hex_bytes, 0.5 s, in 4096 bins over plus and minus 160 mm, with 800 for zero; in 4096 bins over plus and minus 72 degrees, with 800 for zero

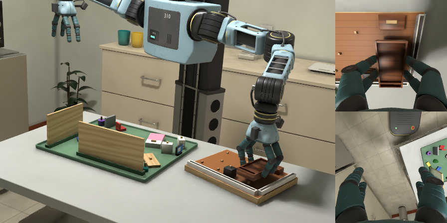R -373 282 1749, 0 100 0, 63 0 -78, 112, tips 19 -66 131, 19 66 131, -19 66 131, -19 -66 131. L 283 516 1157, -1 100 1, 70 1 -72, 52, tips 19 34 130, 19 -35 131, -19 -35 131, -19 34 131. Base. Camera 577, 2 31 95, 100 -6 0

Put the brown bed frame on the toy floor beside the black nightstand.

8008008008008008000008008008008008008008008008008008008007FE7FC834800800800AA4800800800800800800800800800800800800800800800
